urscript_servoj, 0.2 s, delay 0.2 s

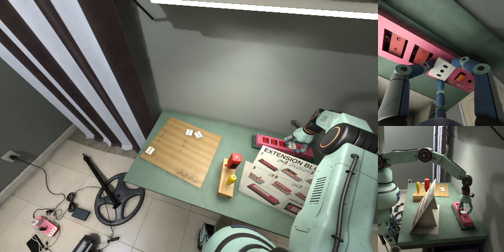R joints 22 69 51 1 56 68, 617 -264 70, -1 -2 -100, -1 -100 2, 45, tips 0 -24 146, 29 16 146, -30 16 146. Torso joints 319. Base. Camera 40 231 803, 58 17 -79, 29 -96 0
servoj([0.3916, 1.2052, 0.8859, 0.0124, 0.9839, 1.1783])
rq_move(174)
set_thumb([0.000, -0.024, 0.146])
set_index([0.029, 0.016, 0.146])
set_middle([-0.030, 0.016, 0.146])
set_torso([0.319])
set_base([0.000, 0.000, 0.0000])

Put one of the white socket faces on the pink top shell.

servoj([0.3920, 1.2059, 0.8845, 0.0121, 0.9838, 1.1781])
rq_move(157)
set_thumb([0.000, -0.030, 0.146])
set_index([0.034, 0.019, 0.146])
set_middle([-0.035, 0.020, 0.146])
set_base([0.000, 0.000, -0.0001])
